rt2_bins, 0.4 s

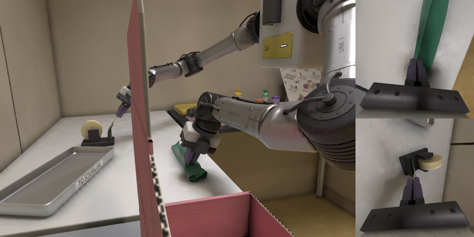R 630 -207 121, 60 10 -79, 78 12 61, 1. L 389 133 45, 36 -30 -88, -93 -12 -34, 2. Base. Camera 464 819 313, -7 -97 -21, -100 7 -3

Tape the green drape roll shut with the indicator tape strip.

0 135 129 137 128 128 128 255 128 128 128 128 128 128 255 128 128 128
